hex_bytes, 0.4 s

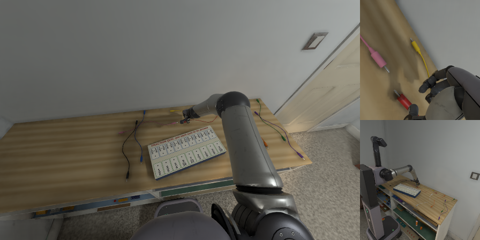R 40 653 510, 0 100 0, -36 0 93, 13, tips 14 21 91, 14 58 91, 5 37 62, -8 34 55. Base. Head -8 52. Camera 679, 0 79 61, 100 0 0

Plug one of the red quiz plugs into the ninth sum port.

8047FF89F800800800D62800800800800800800800800800800800800800800800800800
